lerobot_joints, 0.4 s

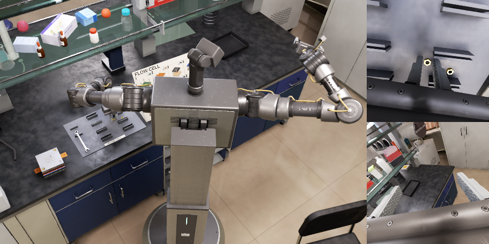R joints 61 113 -20 139 -61 -16 -28, 404 -541 644, 93 -22 -29, -28 -94 -18, 110. L joints 41 57 -67 86 -67 -22 -41, 423 459 23, 0 0 -100, 51 -86 0, 21. Torso joints 926. Base. Camera -1045 56 1710, 65 -1 -76, 3 -100 3
{"right_j1.pos": 61.0, "right_j2.pos": 113.3, "right_j3.pos": -19.8, "right_j4.pos": 139.5, "right_j5.pos": -61.1, "right_j6.pos": -16.1, "right_j7.pos": -28.3, "right_grip.pos": 100, "left_j1.pos": 41.5, "left_j2.pos": 57.1, "left_j3.pos": -67.4, "left_j4.pos": 85.7, "left_j5.pos": -67.3, "left_j6.pos": -22.3, "left_j7.pos": -40.6, "left_grip.pos": 19, "t1.pos": 926.0, "forward.pos": 0.0, "left.pos": 0.0, "turn_left.pos": 0.0}

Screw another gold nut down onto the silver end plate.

{"right_j1.pos": 61.1, "right_j2.pos": 113.3, "right_j3.pos": -19.8, "right_j4.pos": 139.5, "right_j5.pos": -61.1, "right_j6.pos": -16.1, "right_j7.pos": -28.3, "right_grip.pos": 100, "left_j1.pos": 41.5, "left_j2.pos": 57.1, "left_j3.pos": -67.4, "left_j4.pos": 85.6, "left_j5.pos": -67.3, "left_j6.pos": -22.2, "left_j7.pos": -40.7, "left_grip.pos": 17, "t1.pos": 926.0, "forward.pos": 0.0, "left.pos": 0.0, "turn_left.pos": 0.0}
